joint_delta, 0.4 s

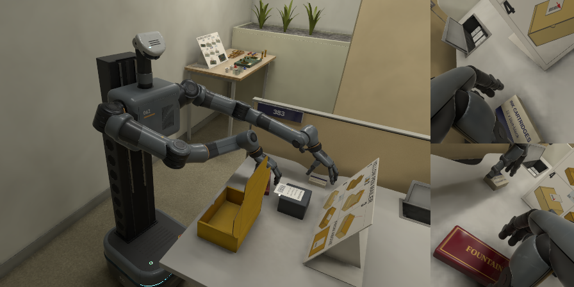R joints 75 -3 -81 68 38 -65 72, 535 277 45, -1 1 -100, 91 41 -1, 78, tips 17 -1 124, 28 93 125, 6 94 125, -17 94 121. L joints 46 54 -39 59 56 -51 20, 728 465 39, -1 0 -100, -99 -16 1, 96, tips 17 13 122, 29 -106 123, 6 -107 125, -18 -107 121. Torso joints 549. Base. Camera 1045 -814 875, -52 70 -49, 78 62 5

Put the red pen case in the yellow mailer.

R524496431475531554542493t500504500i500495500m500496500r500495500 L499473489456496534487500t500497501i500503501m500504500r500504500 B500500500
